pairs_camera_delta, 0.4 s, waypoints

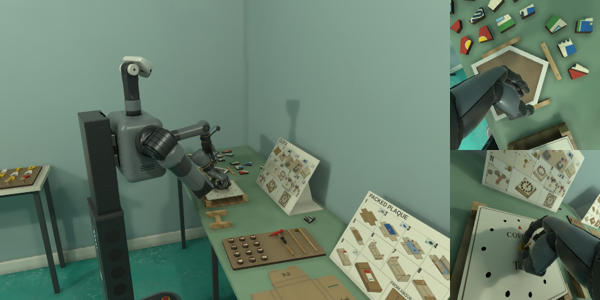R -20 215 1837, 3 93 37, 97 6 -24, 7, tips 16 30 107, 25 61 109, 6 45 63, -13 42 57. L -62 63 2079, 44 84 -33, 26 -46 -85, 29, tips 17 -24 124, 26 -69 125, 6 -70 124, -15 -70 121. Base. Camera 830, -2 -95 -32

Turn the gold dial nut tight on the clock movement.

R: position x=+0 y=+1 z=+0 rotation rx=-0.1 ry=+0.0 rz=+0.1 grip=-7 thumb thumb_x=+2 thumb_y=+5 thumb_z=-1 index index_x=-1 index_y=-5 index_z=-2 middle middle_x=+0 middle_y=+0 middle_z=+0 ring ring_x=+0 ring_y=+0 ring_z=+0 | L: position x=+0 y=+0 z=+0 grip=+40 thumb thumb_x=+0 thumb_y=+36 thumb_z=-2 index index_x=+4 index_y=-36 index_z=-1 middle middle_x=+0 middle_y=+25 middle_z=-43 ring ring_x=+2 ring_y=+31 ring_z=-48 | base forward=+0 left=+0 turn_left=+0.0
